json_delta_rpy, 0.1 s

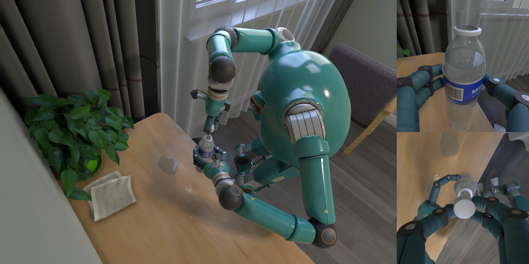R 355 236 273, -1 0 -100, -29 -96 0, 21, tips 0 -19 145, 12 21 147, -12 17 146. L 353 238 144, 34 -91 -24, -94 -35 0, 49, tips 0 34 145, 12 -32 146, -12 -33 146. Camera 421 781 892, -3 -64 -77, -99 -8 11

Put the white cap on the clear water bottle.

{"right": {"grip": 0.05}, "left": {"grip": 0.27}}
